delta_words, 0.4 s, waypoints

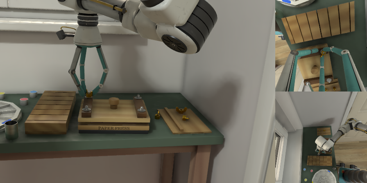R -141 295 909, -1 100 1, 59 0 81, 23, tips 0 -19 199, 17 4 199, -13 12 199. Base. Camera 380, 2 30 95, 100 -5 0

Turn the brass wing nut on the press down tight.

R right 15 up 19 ccw 28 open 21t500496500i504513501m492464491 B500500500
